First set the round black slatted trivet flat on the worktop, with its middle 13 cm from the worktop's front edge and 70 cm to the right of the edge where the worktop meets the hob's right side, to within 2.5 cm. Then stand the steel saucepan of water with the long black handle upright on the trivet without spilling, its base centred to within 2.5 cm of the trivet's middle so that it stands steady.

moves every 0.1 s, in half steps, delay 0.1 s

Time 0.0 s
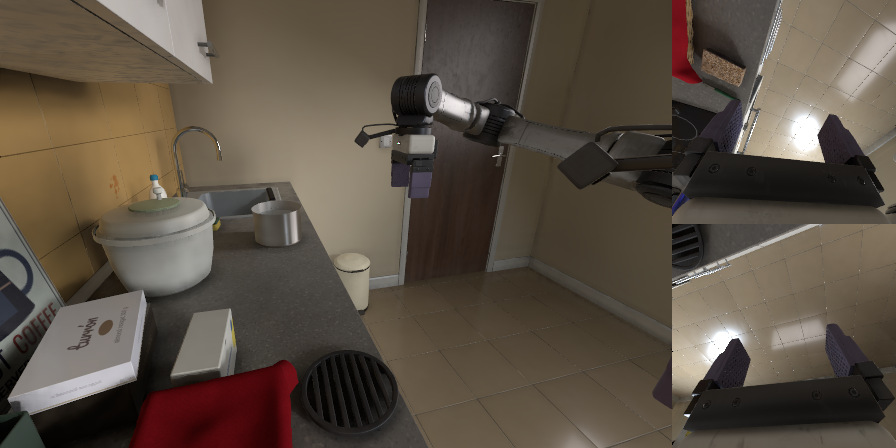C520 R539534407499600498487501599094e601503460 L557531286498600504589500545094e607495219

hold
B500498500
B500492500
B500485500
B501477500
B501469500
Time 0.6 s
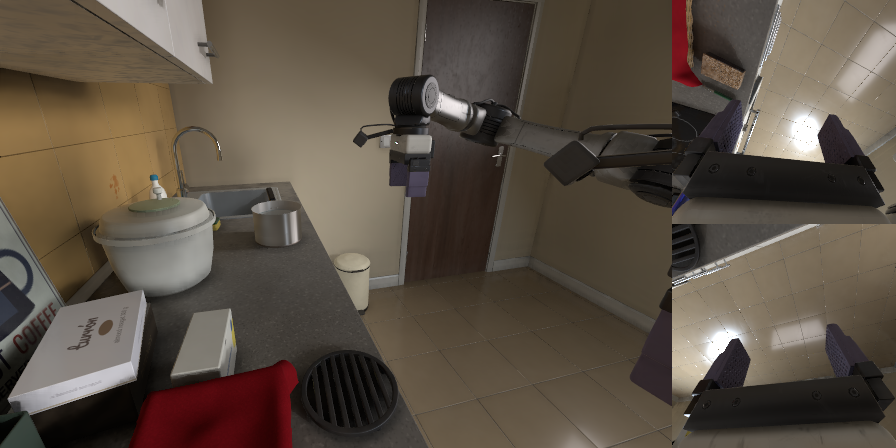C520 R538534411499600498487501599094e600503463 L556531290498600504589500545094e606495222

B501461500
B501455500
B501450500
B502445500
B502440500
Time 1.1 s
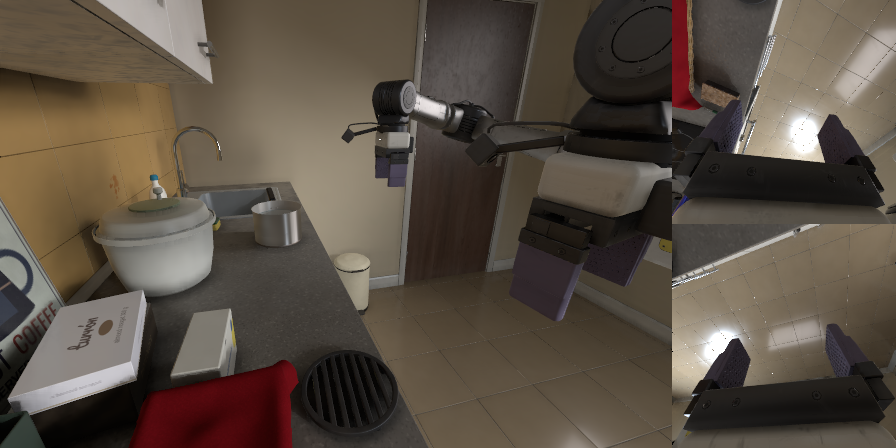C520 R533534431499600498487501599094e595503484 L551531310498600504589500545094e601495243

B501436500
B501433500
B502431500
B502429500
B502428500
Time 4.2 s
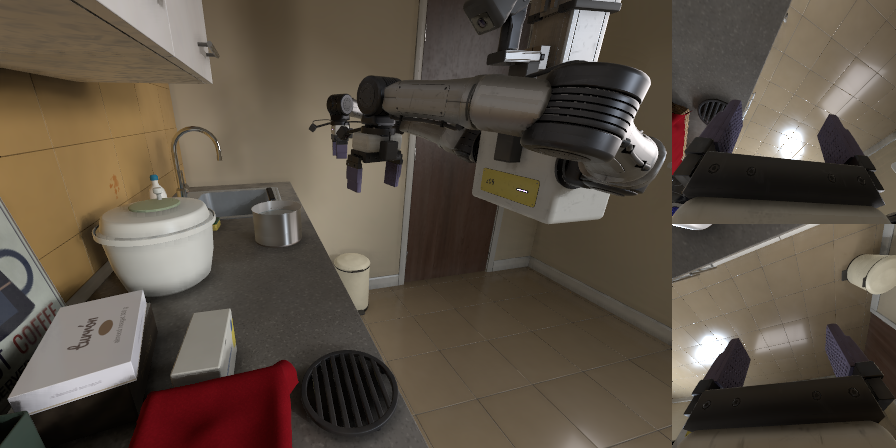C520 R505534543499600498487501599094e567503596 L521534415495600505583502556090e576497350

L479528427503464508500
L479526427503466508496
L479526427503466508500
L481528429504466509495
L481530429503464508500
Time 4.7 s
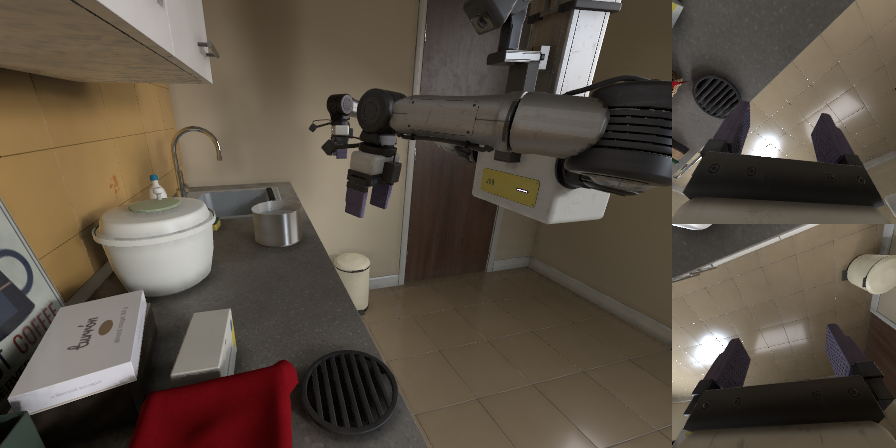C520 R505534543499600498487501599094e567503596 L516541395486599505560505579077e584502340

L478528428503464508496e526512475
L479530430503466508500
L482532430503466508494
L482534430503466508500
L480536431504464509495
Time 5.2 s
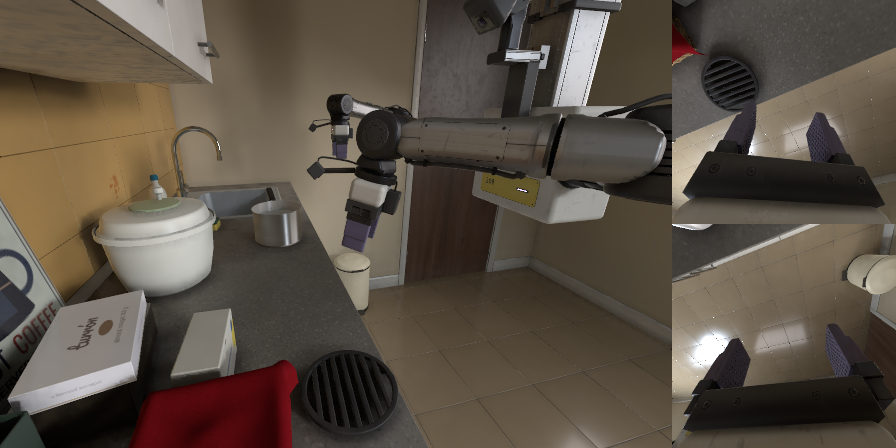C520 R505534543499600498487501599094e567502596 L510550376478597502531505595062e591507333

L481540433504464509500
L483542436503466508493
L483546439503466508500
L483548439503466508495
L485546442503468508500
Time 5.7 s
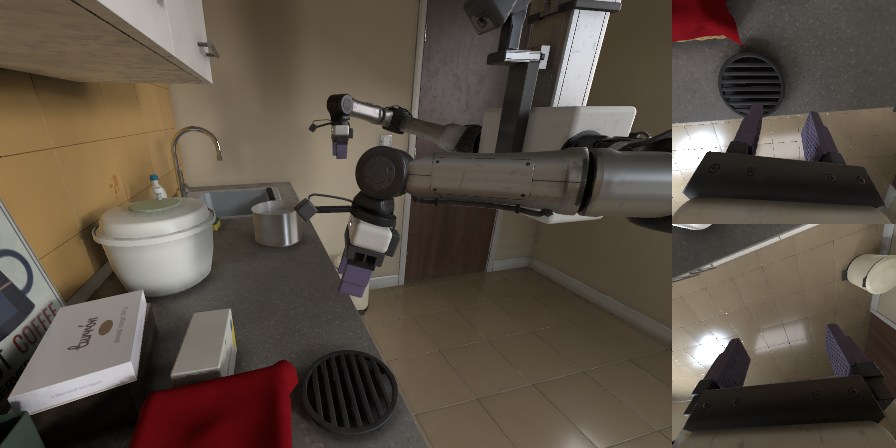C520 R505534543499600498487501599094e567502596 L506560359471596497501503600050e595514329

L488542450503472508500
L491530465502478506500
L494518480501486502500
L496508491e497496502
L499502496500500500497
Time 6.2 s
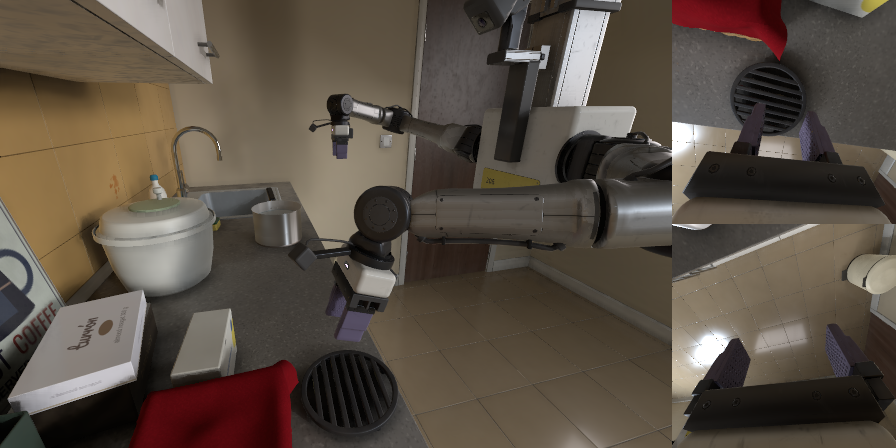C520 R505534543499600498487501599094e567502596 L502570346467594491475500597045e596519328

hold
hold
hold
hold
hold
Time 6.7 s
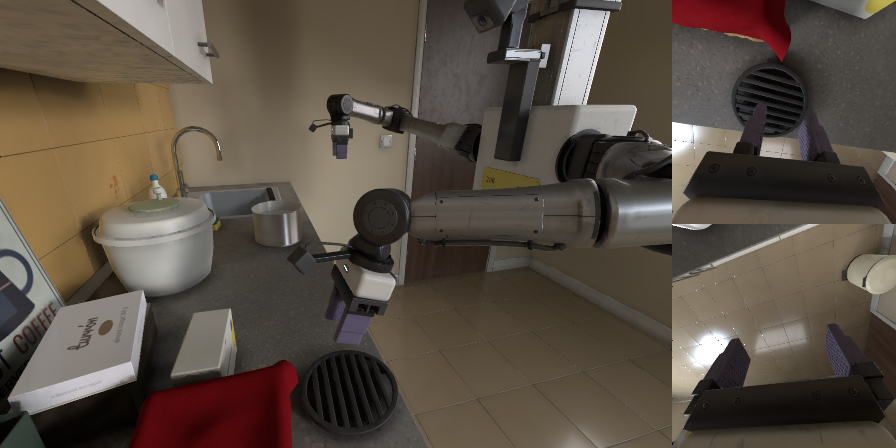C520 R505534543499600498487501599094e567502596 L502571346467594491474500597042e596518328

L502508499
L502522496498498501500
L505540489
L507556486500496500500
L509564484
L509564484500496500500
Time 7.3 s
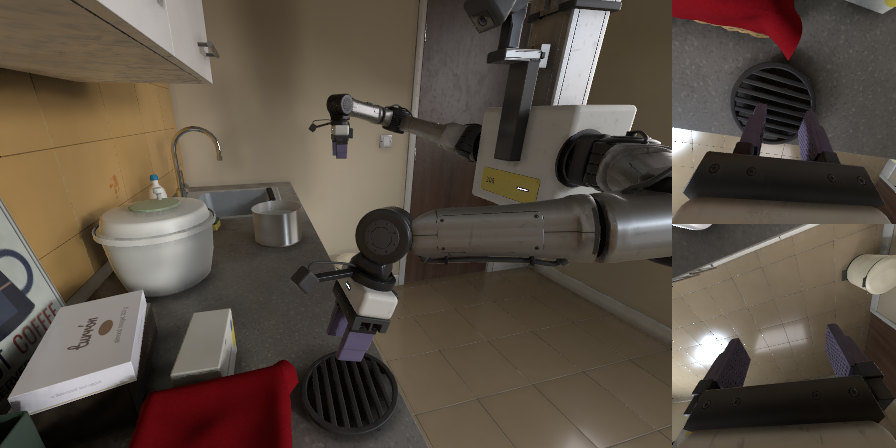C520 R505534543499600498487501599094e567502596 L503579344467594490473500596042e596521328

L505554489
L502542496
L502528499
L502520499
L500510500
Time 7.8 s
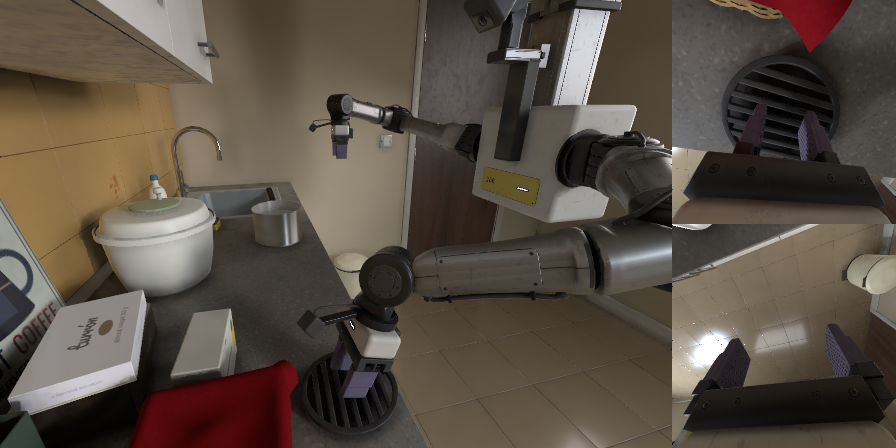C520 R505534543499600498487501599094e567502596 L504591341467594490471500596042e597527328

hold
hold
L499512506
L496514512
L492516527
L485516546
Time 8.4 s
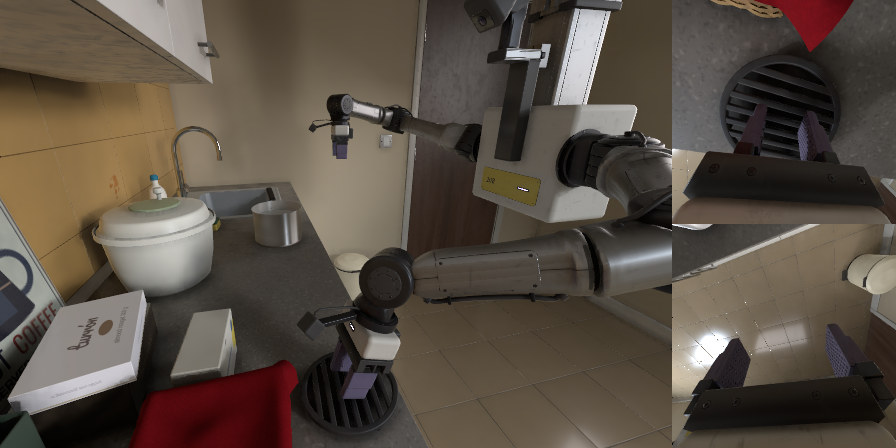C520 R505534543499600498487502599094e567502596 L504592342467594490471500596041e596528328

L479516565498500501500e464500525
L475516577
L472516584
L470516583
L464516582
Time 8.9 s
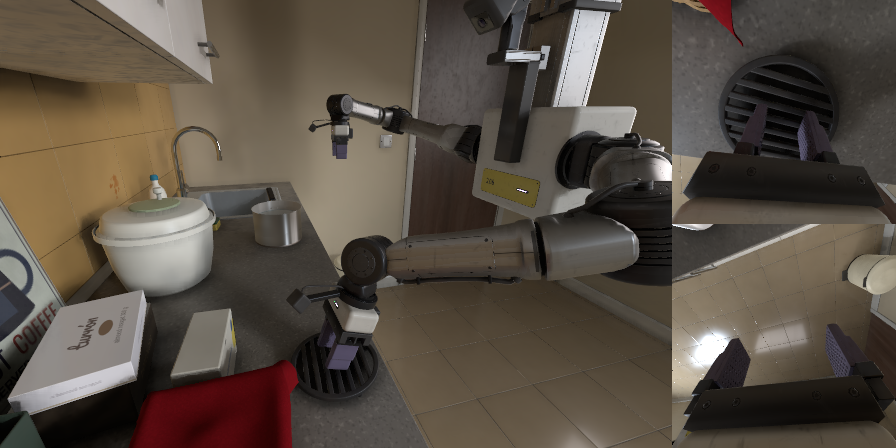C520 R505534543499600498487502599094e567503596 L498592355466594489471500596041e587528335

L459516579
L454516575
L449514568499500503500
L453514559
L460516549
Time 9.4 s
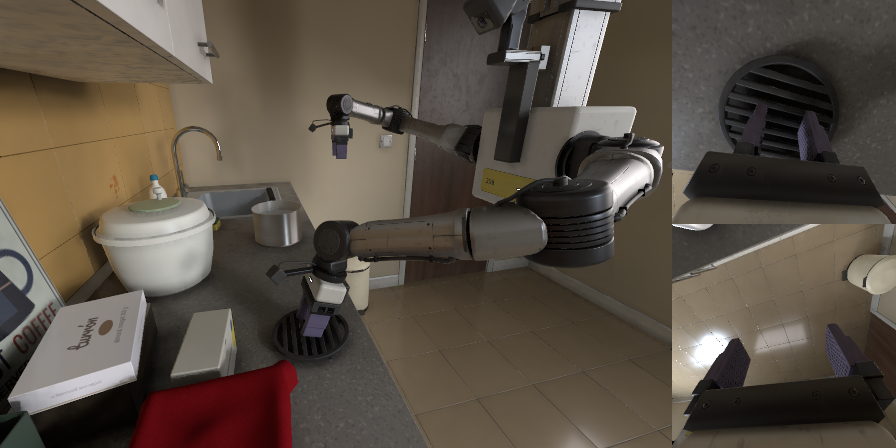C520 R505534543499600498487501599094e567503596 L487592374466594490471500596041e574529348

L473516535
L484516523
L495516513
hold
hold
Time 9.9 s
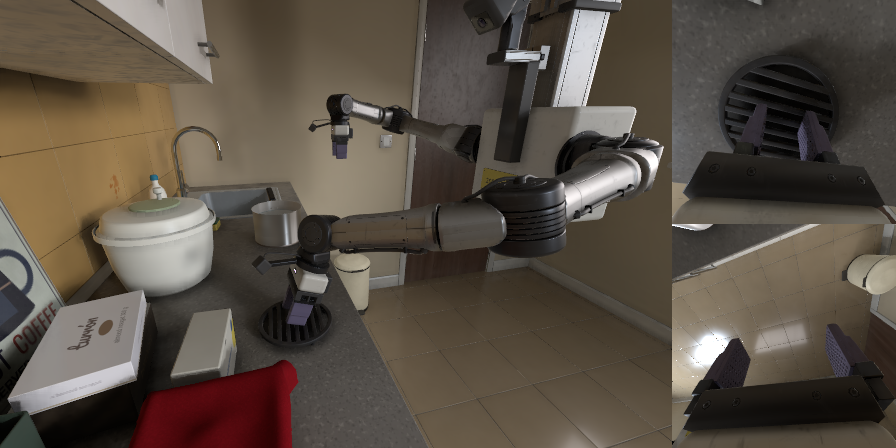C520 R505534543499600498487501599094e567503596 L478592382465593489470500596041e568531356

R497502502501498504500 L502502506
R491506504501496509500 L502486506
R481514503504490517500 L502452503e503464493
R470518501504486524500 L503418493e506450484
R463524499505484528500 L514404481500498500500e518448469
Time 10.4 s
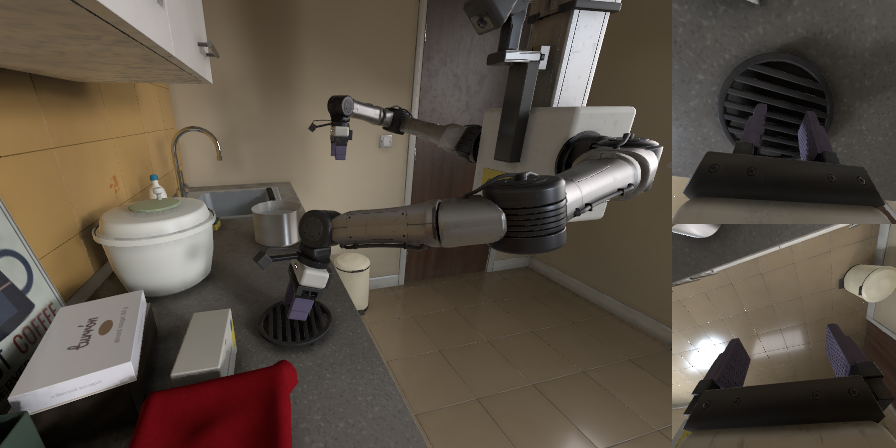C520 R504535544494600499484500599094e567503596 L479590384466593489471500596042e568528356

R462526501506484530500 L535412469501496497500e530452458
R463522503505484533500 L549420455500494500500
R461526503505484533500 L560438442499494498500
R461524500505482533500 L567446435501492497500
R462522501505482533500 L570454433502492499500
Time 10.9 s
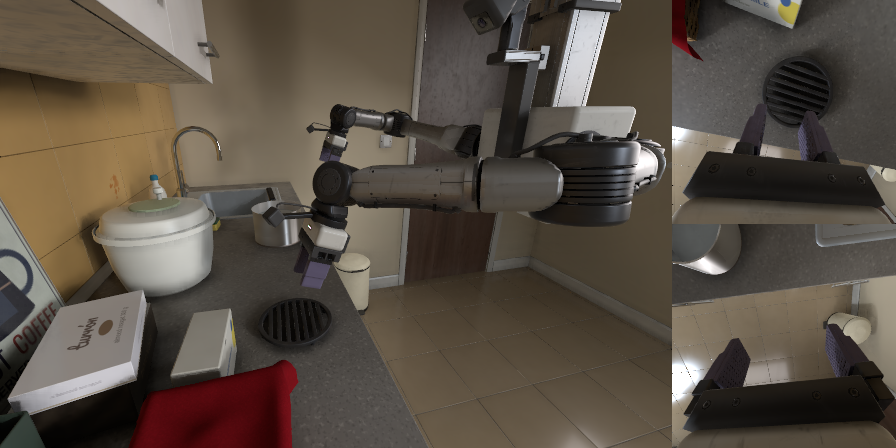C520 R492542544464593501470487595094e569507598 L489565374466593488467500594042e578515343

R461522503505484533500 L573458433502490499500
R462522501508484533500 L575456432501490497500
R462522501507482532500 L572456432501492497500
R461522500505482533500 L570458433501492497500
R461522500505484533500 L567460438501492497500
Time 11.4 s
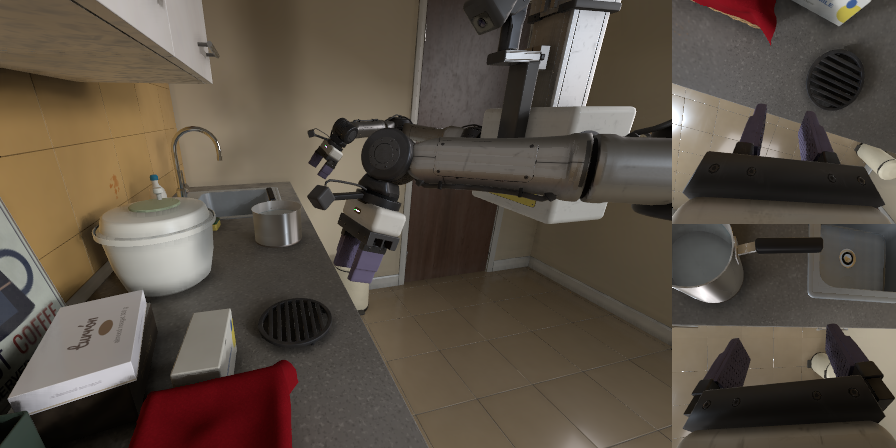C520 R481548544438578498461471587094e571512600 L508553356468594486459500591042e598510328

R464522500505484533500 L560464442501492497500
R464520500505482533500 L544472458500494500500
R464520500505482533500 L526484475500496500500e531488489
R462520501505484533500 L511492488e512490497
R462520501505484533500
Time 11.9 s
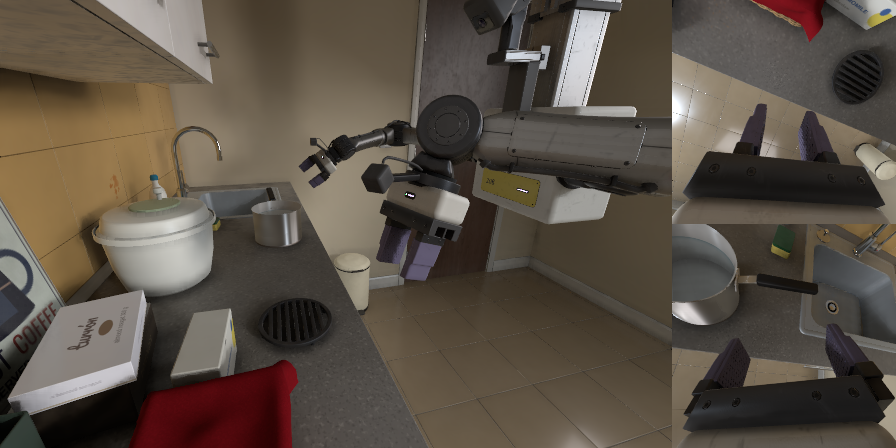C520 R472553544420559490458456580094e571517601 L522545343469594484454500589042e612508321

R464520500505482533500
R466520499505482533500
R464520498505484533500
R464520498505484533500
R465522495507482532500 L500500500
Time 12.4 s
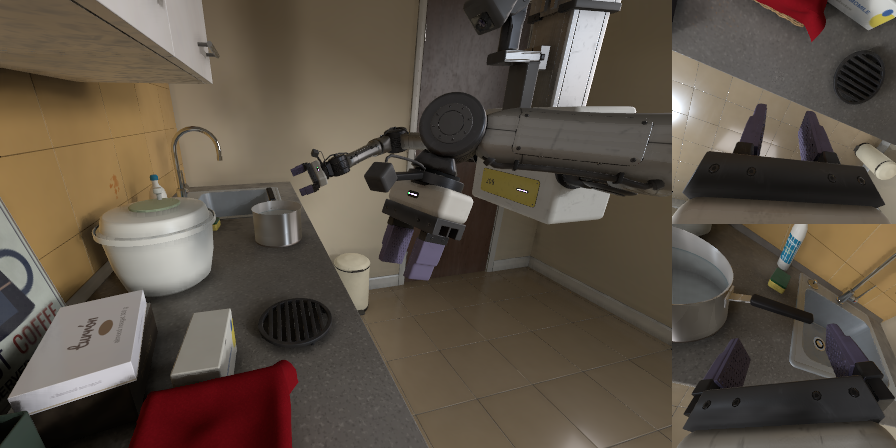C520 R462558544408533479462440571094e569524599 L523544342470594484454500589042e613508321

R467524494507484532500
R467526491505486528500
R469526490504488524500
R471526489505490521500
R479522490503492515500
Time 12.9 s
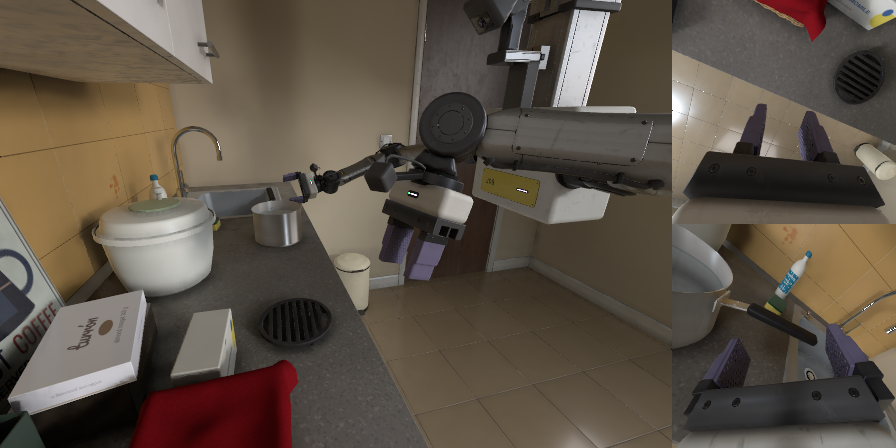C520 R452566542407507465472427562094e565542594 L523544342470594484454500589042e613508321

R487516495502494511500
R494506499
R498502501
hold
hold
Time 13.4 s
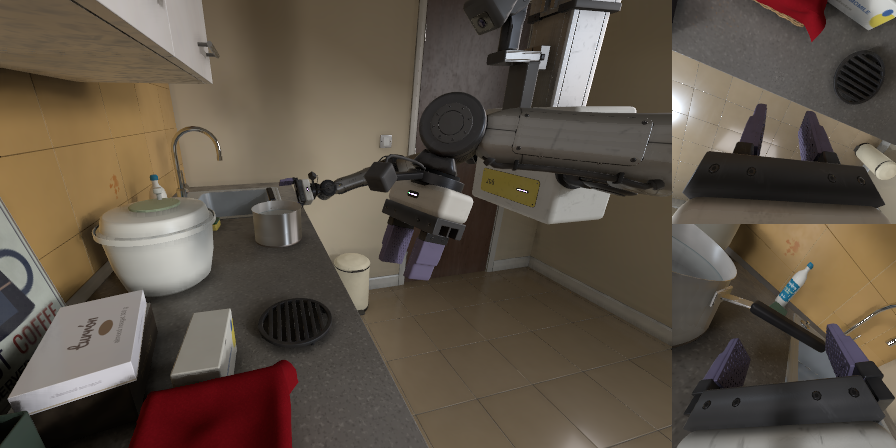C520 R449569541408500461475423559094e565552590 L523544342470594484454500589042e613508321

hold
hold
R499498498
hold
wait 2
R491502494
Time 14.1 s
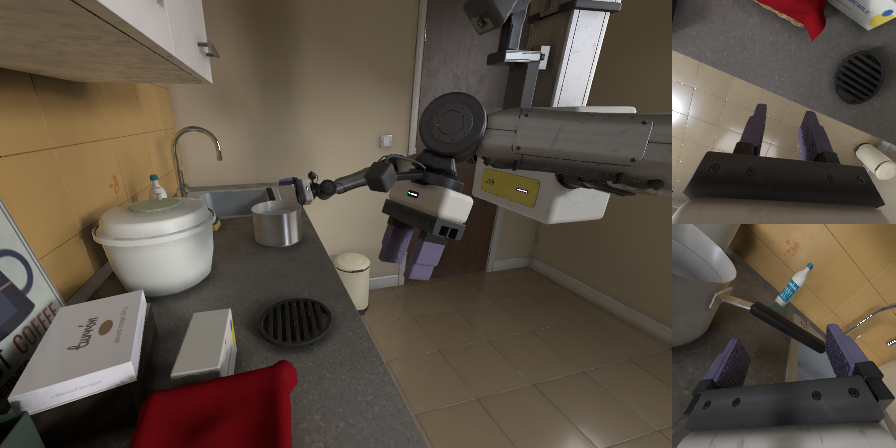C520 R448569540408500461475423559094e565552590 L523544342470594484454500589042e613508321

R479502490
R460502481
R447502475
R443500473
R447502478
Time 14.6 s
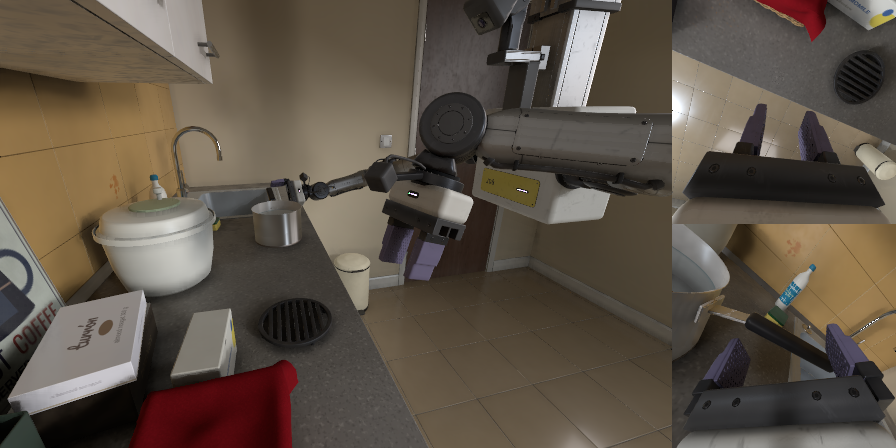C520 R439570536408500461475423559094e558555583 L523544342470594484454500589042e613508321

R458500485
R473500492
R488502496
hold
R500500500
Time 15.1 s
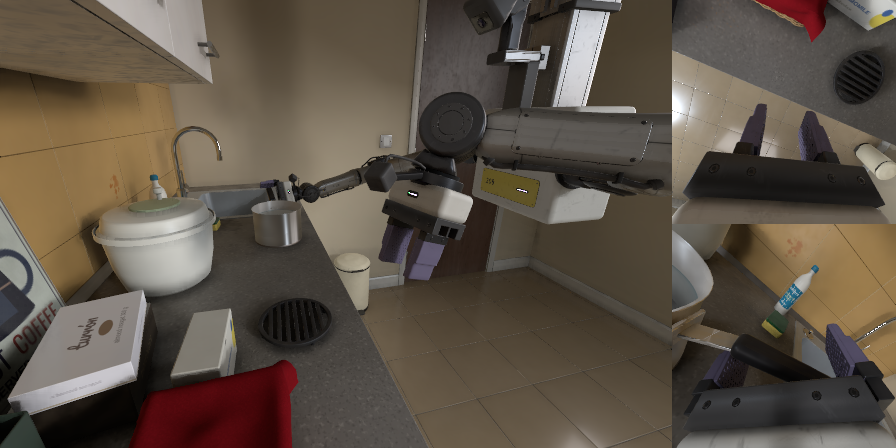C520 R431570532408500461475423559094e550552575 L523544342470594484454500589042e613508321

R500500500500500500492
hold
hold
R500498500500500500492
R500498500500500500492
R500500500500500500492
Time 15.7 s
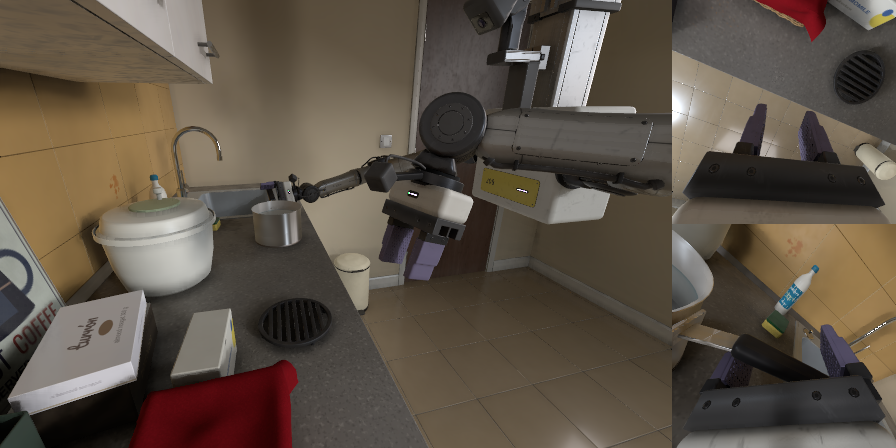C520 R431570532408500461475423559082e550552574 L523544342470594484454500589042e613508321

R500500500500500500492
R500500500500500500492
R500500500500500500492
R500502500499500498492
R502504499499500498500
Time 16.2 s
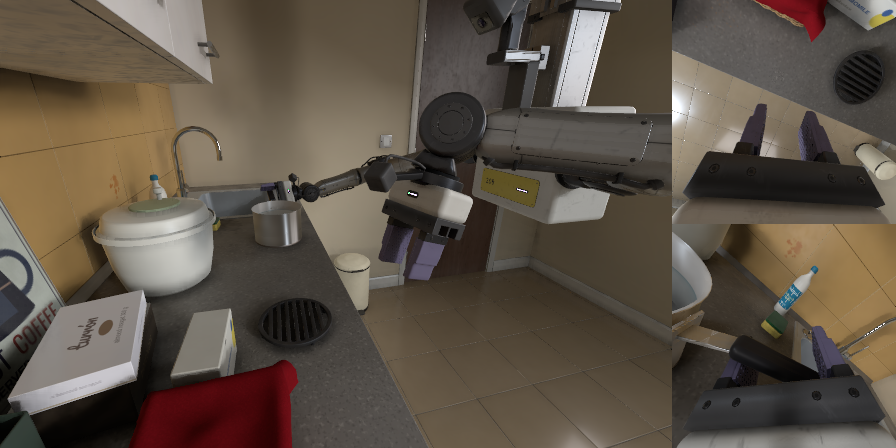C520 R431569532408500461475423559064e550551575 L522544342470594484454500589042e613508321

R502502499497500499492
hold
hold
hold
R501502497492500498492
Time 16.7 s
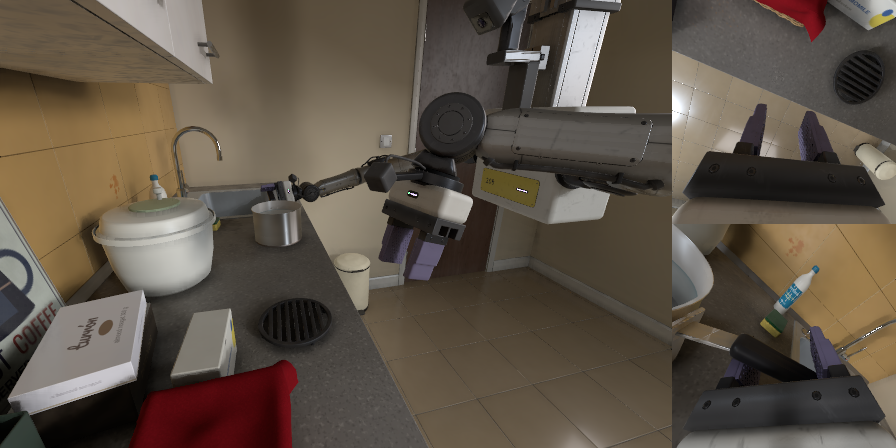C520 R431570533408501461475421556060e550551575 L523544342470594484454500589042e613508321

hold
hold
hold
R502492496491500497492
R502484496
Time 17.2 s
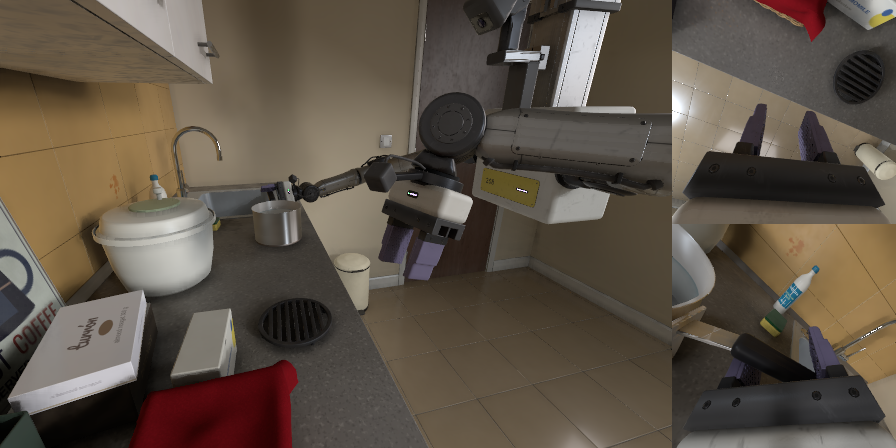C520 R431570533408501461476420555057e550551575 L523544343470594484454500589042e613508321

R501466497
R501450497
R500442493482500495500
R498442487475500495500e504506502
R497442481e495476506
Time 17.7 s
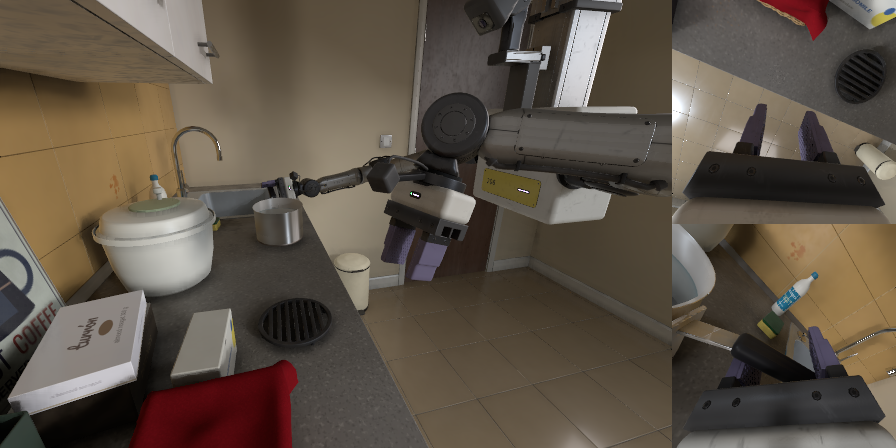C520 R432565532408503461476416549057e551553576 L523544342470594484454500589042e613508321

R499452467e487448509
R508468451e483440507
R516480434e484452498
R519484422e482470488
R518484416e483478482
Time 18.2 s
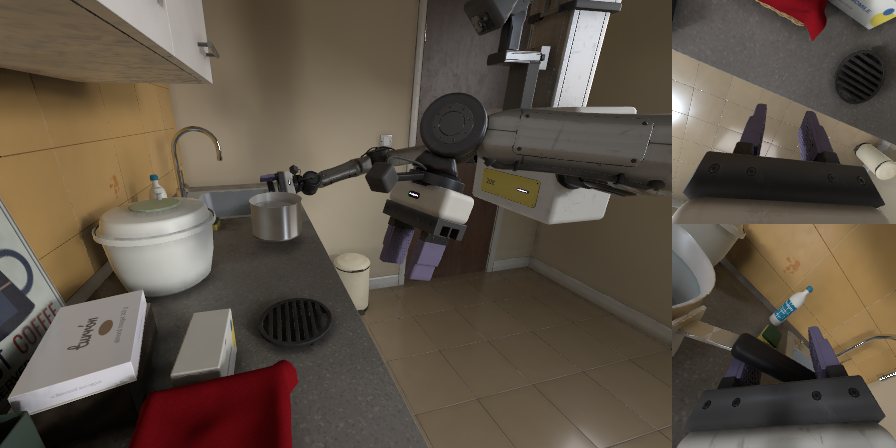C520 R434558523407500463480417551057e547541576 L523544342470594484454500589042e613508321

R516484417
R515484419
R517484418
R517484418
R517484418
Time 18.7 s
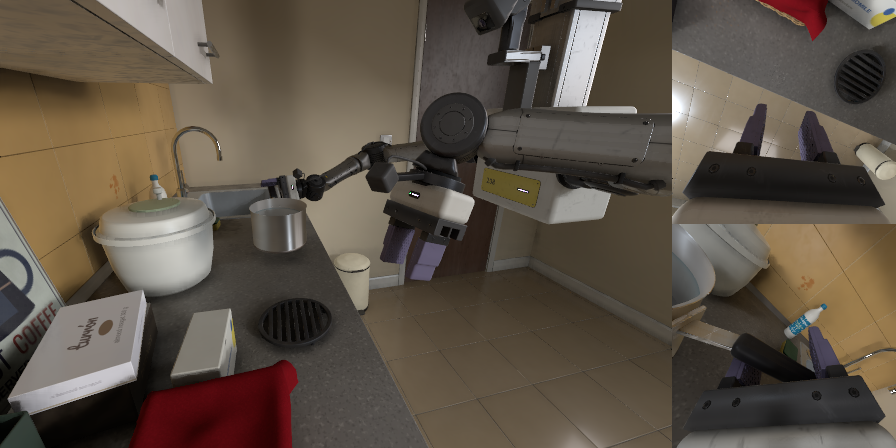C520 R439558501407500462479417552057e541536569 L523544342470594484454500589042e613508321

R517486418
R515488419
R515488419
R517486418
R517486418
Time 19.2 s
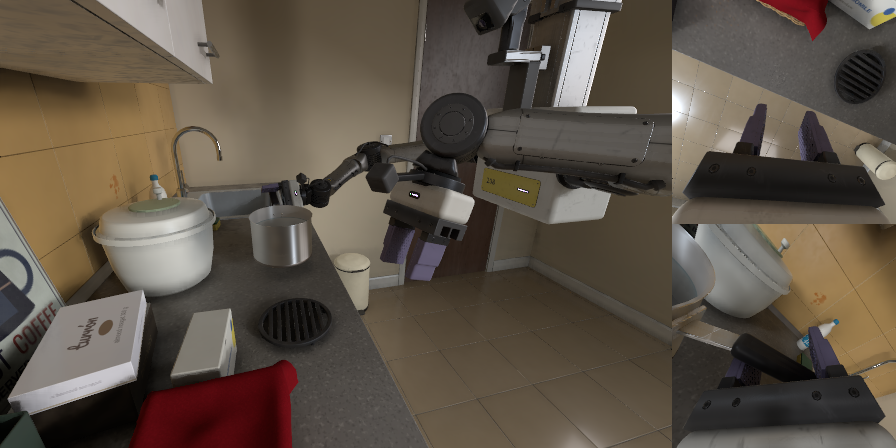C520 R445558477407500462479417552057e536535557 L523544342470594484454500589042e613508321

R517488418
R515488419
R517488418
R517488418
R519490417e490510442
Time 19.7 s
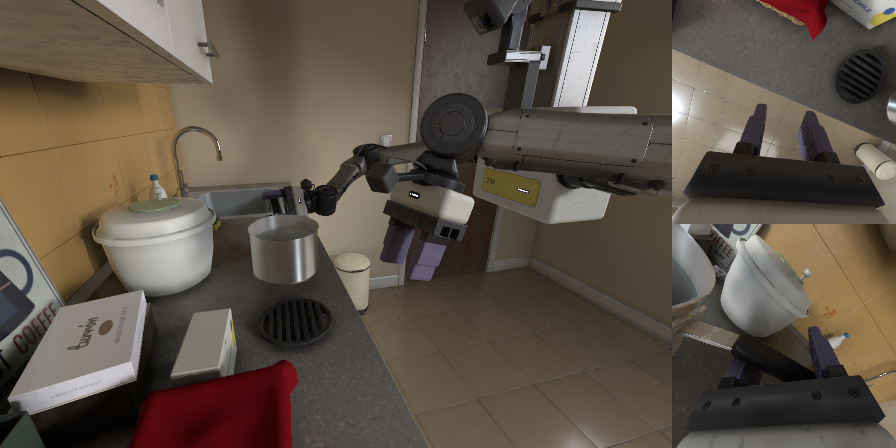C520 R451557456407500462479417552057e531536542 L523544342470594484454500589042e613508321

R517490418e492510442
R517488418e495514438
R517488418e498518436
R517490418e501516437
R514492425e502514443
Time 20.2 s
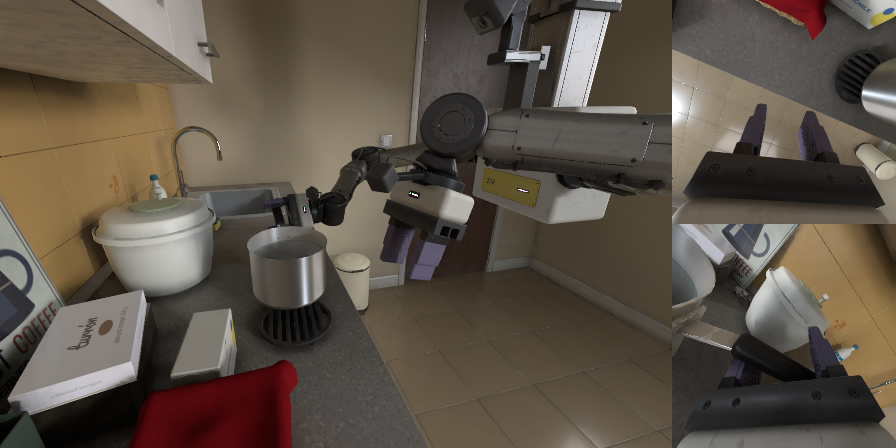C520 R456557434407500462479417552057e529537524 L523544343470594484454500589042e613507321

R514492435e503514447
R509496453e505516465
R504502471e505520479
R500506486e504520488
R497504495
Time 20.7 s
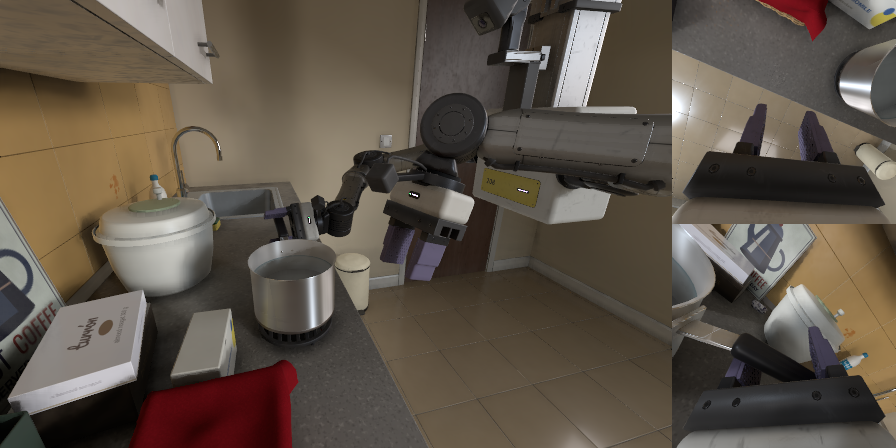C520 R460559419408500461478418552057e530539511 L523544342470594484454500589042e613508321

R496500498
R496494498471500489500
R496490498467500486500
hold
R496488498474500491500
